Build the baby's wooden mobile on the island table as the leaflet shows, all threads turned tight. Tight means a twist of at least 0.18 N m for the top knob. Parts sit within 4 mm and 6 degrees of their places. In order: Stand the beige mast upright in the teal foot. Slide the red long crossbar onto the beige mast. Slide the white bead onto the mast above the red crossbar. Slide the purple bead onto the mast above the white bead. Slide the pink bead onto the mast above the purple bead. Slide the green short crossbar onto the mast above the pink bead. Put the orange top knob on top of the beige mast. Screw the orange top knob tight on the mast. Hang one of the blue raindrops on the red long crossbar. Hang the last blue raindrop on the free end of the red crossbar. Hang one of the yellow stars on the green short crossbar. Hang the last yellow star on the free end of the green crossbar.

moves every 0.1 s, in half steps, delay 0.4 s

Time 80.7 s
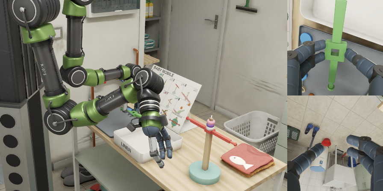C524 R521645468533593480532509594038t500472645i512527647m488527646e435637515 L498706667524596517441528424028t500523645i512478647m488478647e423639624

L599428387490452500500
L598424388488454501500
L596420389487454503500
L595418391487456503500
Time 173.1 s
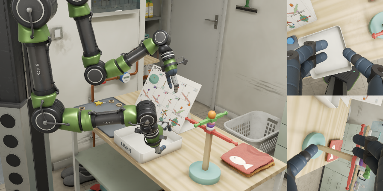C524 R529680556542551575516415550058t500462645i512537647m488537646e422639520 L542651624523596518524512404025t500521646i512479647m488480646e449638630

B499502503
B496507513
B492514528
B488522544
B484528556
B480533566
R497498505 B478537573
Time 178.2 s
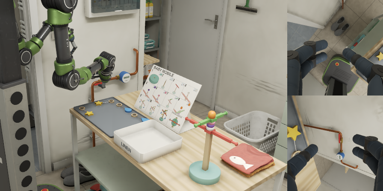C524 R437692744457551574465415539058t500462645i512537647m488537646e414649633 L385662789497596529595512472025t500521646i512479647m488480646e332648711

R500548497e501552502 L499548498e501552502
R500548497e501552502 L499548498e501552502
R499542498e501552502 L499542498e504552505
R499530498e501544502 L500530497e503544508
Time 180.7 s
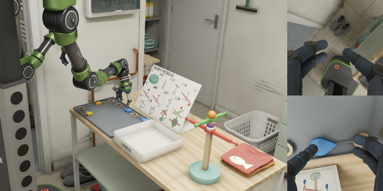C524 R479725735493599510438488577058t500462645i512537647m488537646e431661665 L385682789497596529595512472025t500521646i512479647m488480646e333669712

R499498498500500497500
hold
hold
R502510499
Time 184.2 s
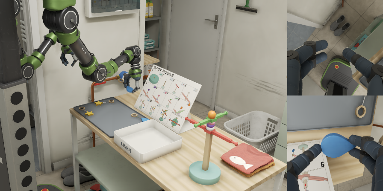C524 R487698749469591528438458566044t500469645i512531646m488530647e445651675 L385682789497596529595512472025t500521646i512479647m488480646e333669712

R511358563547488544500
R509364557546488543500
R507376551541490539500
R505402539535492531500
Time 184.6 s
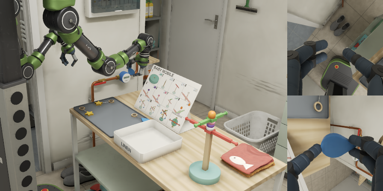C524 R489677760446572545448430549044t500469645i512531646m488530647e454644679 L385682789497596529595512472025t500521646i512479647m488480646e333669712

R502428529526496523500
R500460516
hold
R497494500501500502500
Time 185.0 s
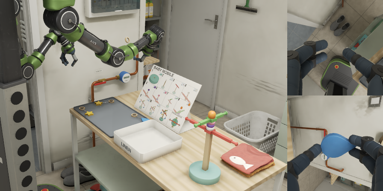C524 R490653770428542555466409524044t500469645i512531646m488530647e465632683 L385682789497596529595512472025t500521646i512479647m488480646e333669712

hold
hold
hold
hold
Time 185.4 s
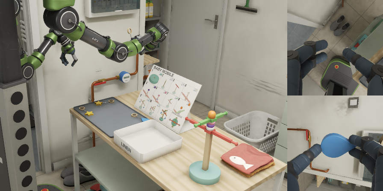C524 R491644775423528558475404513044t500469645i512531646m488530647e468628685 L385682789497596529595512472025t500521646i512479647m488480646e333669712

hold
hold
R496498498
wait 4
B499495499
B498486497
B496474495
B494463492
B492454490
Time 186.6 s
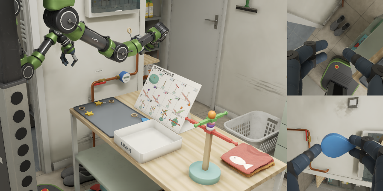C524 R490643775423528558475404513044t500469645i512531646m488530647e468628685 L385682789497596529595512472025t500521646i512479647m488480646e333669712

B491446489
B490440488
B489435486
B488433485
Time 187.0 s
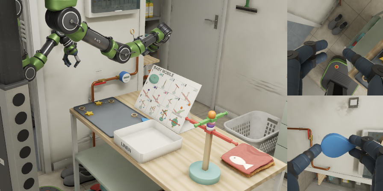C524 R500643765424528559475404514044t500469645i512531646m488530647e479628672 L394682781497596529595512470025t500521646i512479647m488480646e344669702

B488432486
R499498496 B489433486
B489435486
B490439487
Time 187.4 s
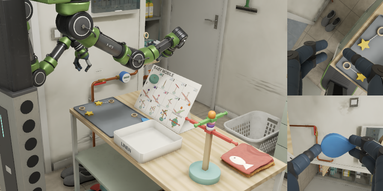C524 R519644743426528561476404514044t500469645i512531646m488530647e492628654 L414682763498596529594512467025t500521646i512479647m488480646e358669688

B491446489
B492454490
B494463492
B496473494
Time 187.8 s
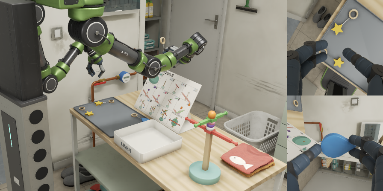C524 R542643715429528564477404515044t500469645i512531646m488530647e511628628 L437682739499596529592512463025t500521646i512479647m488480646e379669667

B497484496
B498492498
B500492499
B500484497
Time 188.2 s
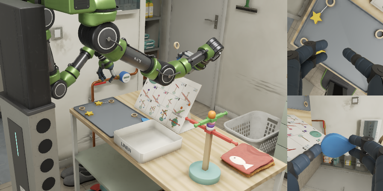C524 R557644695431527566477404516044t500469645i512531646m488530647e524628609 L454682722500596529591512461025t500521646i512479647m488480646e393669652

B499473494
B498462492
B498452490
Ri500493499m500492498 B497444489
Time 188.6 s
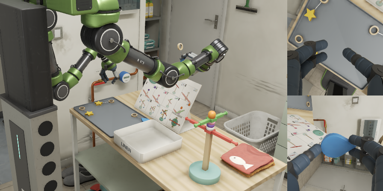C524 R561643690431528567477404516044t500469645i512531646m488530647e529628602 L458682718500596529591512460025t500521646i512479647m488480646e398669646

B497439488
B497436487
B497434486
B497432485
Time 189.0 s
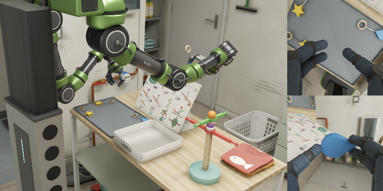C524 R572644677433528568477404517044t500469645i512531646m488530647e537628591 L470682707501596529590512458025t500521646i512479647m488480646e407669637

B497433486
B497436486
B497440487
B497446488
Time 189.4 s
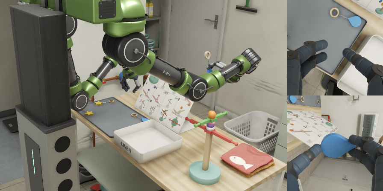C524 R593644651435528571478404517044t500469645i512531646m488530646e555628567 L492682685502596529588512455025t500521646i512479647m488480646e427669618

B498454491
B498464493
B499473494
B499484496
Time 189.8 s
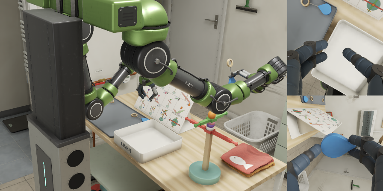C524 R616644620438527574479404518044t500469645i512531647m488530646e575628536 L517682659503596529586512451025t500521646i512479647m488480646e450669593

hold
hold
hold
hold
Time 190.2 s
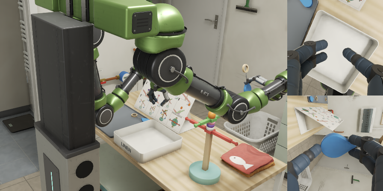C524 R626644607440527575479404519044t500469645i512531647m488530646e582628526 L527682647504596529585512449025t500521646i512479647m488480646e457669585

hold
hold
R497516480501500502500
R492536461502500503500
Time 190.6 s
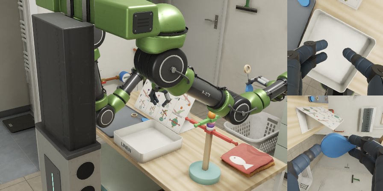C524 R626643606440528575479404519044t500469645i512531647m488530646e583628524 L527682646504596529585512449025t500521646i512479647m488480646e458669584

R485566433505498506500
R482586412507498509500
R479604395509498511500
R479610385511498511500
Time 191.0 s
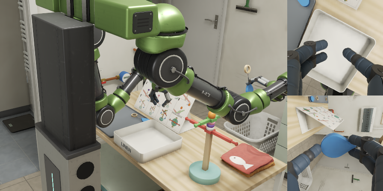C524 R627644605440528575479404519044t500469645i512531647m488530646e583628524 L528682646504596529585512449025t500521646i512479647m488480646e458669584

R476612379510498510500
R475612380510498510500
R470614381509500511500
R467614383509502511500
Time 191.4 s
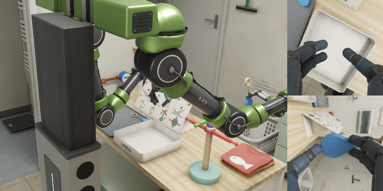C524 R624657592438522575484402515044t500469645i512531647m488530646e578638515 L527682646504596529585512449025t500521646i512479647m488480646e458669584

R463612381509502511500
R460606381509502508500
R453596387508500507500
R447584399508500507500
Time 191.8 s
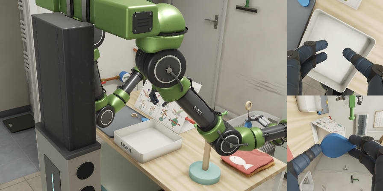C524 R621676572436513576490401509044t500469645i512531647m488530646e572648504 L528682646504596529585512449025t500521646i512479647m488480646e458669584

R447562429507500505500
R452540459
R468518485
hold
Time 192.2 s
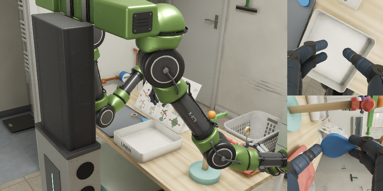C524 R614695552437505577496400503044t500469645i512531647m488530646e566654494 L528682646504596529585512449025t500521646i512479647m488480646e458669584

hold
R497498500
hold
R496498501
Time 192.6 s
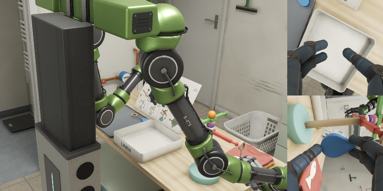C524 R607704542437501578499400500044t500469645i512531647m488530646e560658490 L528682646504596529585512449025t500521646i512479647m488480646e458669584

R492498509503500500500
R485496520506500501500
R478496527
R475498530
R475502527
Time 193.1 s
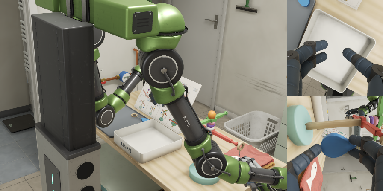C524 R606704542437501577499400501044t500469645i512531647m488530646e559659490 L528682646504596529585512449025t500521646i512479647m488480646e458669584

R477506523
R484508515
R491512507
hold
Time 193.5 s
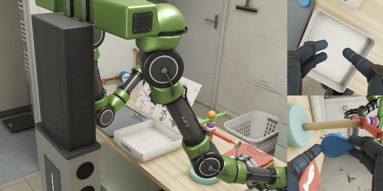C524 R603704547437499577499400498044t500469645i512531647m488530646e556660491 L528682646504596529585512449025t500521646i512479647m488480646e458669584

hold
hold
hold
R497500500t500504499i500497500m500496499
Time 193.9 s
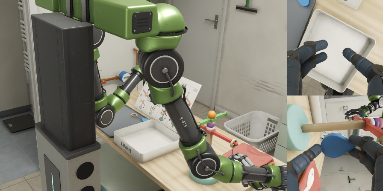C524 R600705549437499577499400498044t500469645i512531647m488530646e555661492 L528682646504596529585512449025t500521646i512479647m488480646e458669584

Rt500499500i500499500m500499500
Rt500499500i500501500m500501500
Rt500498500i500503500m500503500
Rt500497500i500504500m500504500
Rt500495500i500505500m500506500
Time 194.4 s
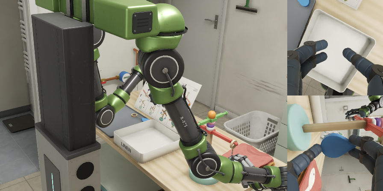C524 R600706549437499577499400498045t500469645i512531647m488530646e555661492 L528682646504596529585512449025t500521646i512479647m488480646e458669584

Ri500505500m500506500
Ri500503500m500503500
Ri500501500
hold
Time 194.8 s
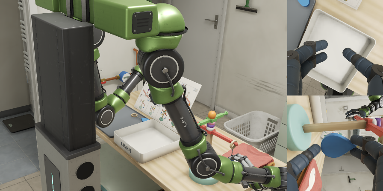C524 R600706549437499577499400498051t500466645i512534647m488533646e555661492 L528682646504596529585512449025t500521646i512479647m488480646e458669584

R504498492
R516498478
R531498458
R540500441500504497500
R546498419498510494500
R549498393494518489500
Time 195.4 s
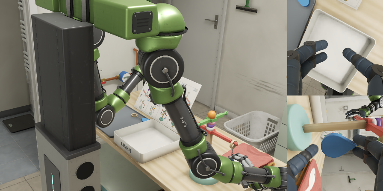C524 R601706549437499577499400498058t500463645i512537647m488537646e555661492 L528682646504596529585512449025t500521646i512479647m488480646e458669584

R549496371492526483500
R547496359490532480500
R544494362488532479500
R540494372490530480500
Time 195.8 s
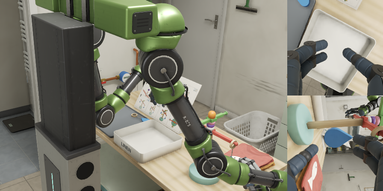C524 R608706538439501580497400499058t500462645i512537647m488537646e560658487 L528682646504596529585512449025t500521646i512479647m488480646e458669584

R533494393490526485500
R523496419493520488500
R515496448495512491500
hold
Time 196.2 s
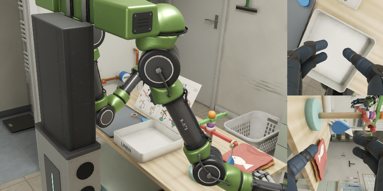C524 R616706518453510588488401505058t500462645i512537647m488537646e557660480 L528682646504596529585512449025t500521646i512479647m488480646e458669584

R501496492499502498500
hold
hold
hold
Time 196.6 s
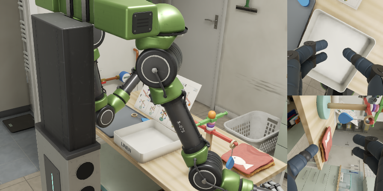C524 R622706502467518592480403512058t500462645i512537647m488537646e555660474 L528682646504596529585512449025t500521646i512479647m488480646e458669584

hold
hold
R497498502
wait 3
B500501500
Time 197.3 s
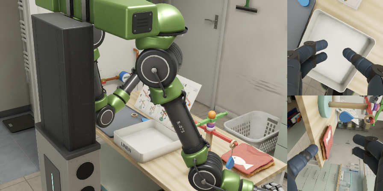C524 R622706501467518593480403512058t500462645i512537647m488537646e555660474 L528682646504596529585512449025t500521646i512479647m488480646e458669584

B499504499
B498510498
B497518496
B496526494
B495533492
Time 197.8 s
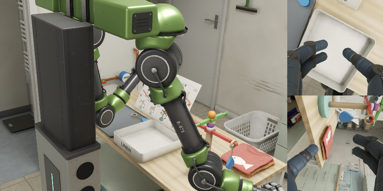C524 R622706502467518593480403512058t500462645i512537647m488537646e555660474 L528682646504596529585512449025t500521646i512479647m488480646e458669584

B494540490
B493546488
B492552487
B491557486
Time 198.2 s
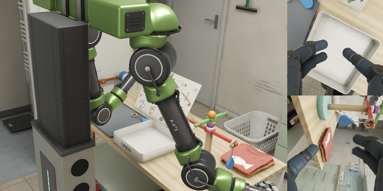C524 R616706505468518593481403513058t500462645i512537647m488537646e549661477 L524682650504596529584512448025t500521646i512479647m488480646e454669589

B490562485
B490567484
B490570483
B489573482
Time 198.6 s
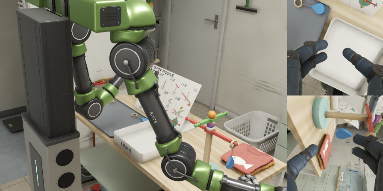C524 R601706513471518594481403513058t500462645i512537647m488537646e535660487 L514682662505596529583512445025t500521646i512479647m488480646e443669602

B489574482
B489576482
B489576481
B488575481
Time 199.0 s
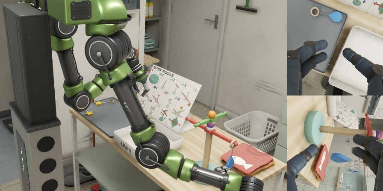C524 R580706527476518595482403514058t500462645i512537647m488537646e514660503 L500682679507596529580512441025t500521646i512479647m488480646e427669621

B489574482
B489572483
B490569483
B490565484
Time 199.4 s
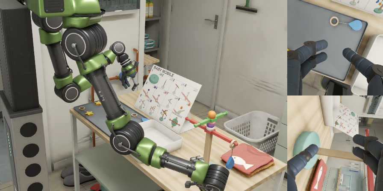C524 R556706544482518597482403515058t500462645i512537647m488537646e485660527 L485682701508596528576512436025t500521646i512479647m488480646e407669651

B491562485
B491557486
B492551487
B493545489
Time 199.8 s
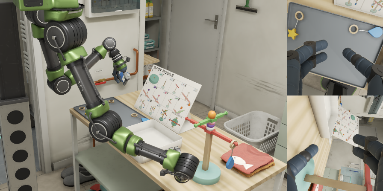C524 R538705558486519597483403516058t500462645i512537647m488537646e470660542 L474682718510596528574512433025t500521646i512479647m488480646e396669668

B494538491
B495531492
B496524494
B497517496
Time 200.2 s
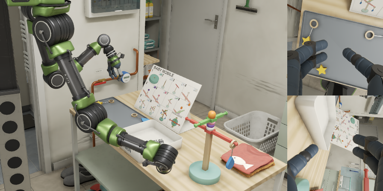C524 R522705573490519598484403517058t500462645i512537647m488537646e450660561 L464682735511596527571512430025t500521646i512479647m488480646e383669691

B498509498
hold
hold
hold
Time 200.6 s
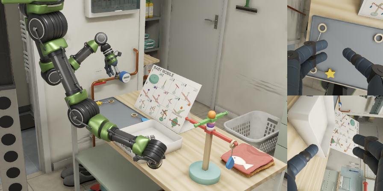C524 R515705579492519598484403517058t500462645i512537647m488537646e444660568 L461682742511596527569512429025t500521646i512479647m488480646e379669699

hold
hold
hold
L513514490497500500500t500509500i500492500m500491501
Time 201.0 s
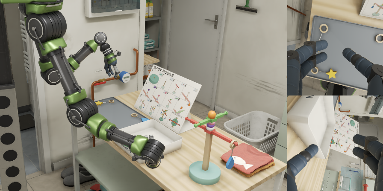C524 R515706579492518598484403517058t500462645i512537647m488537646e443660569 L460682742511596527569512429025t500521646i512479647m488480646e377669701

L535530473494500502500t500515500i500486500m500485501
L563554451490500503500m500487500
L584572435487498505500
L598586424484498505500
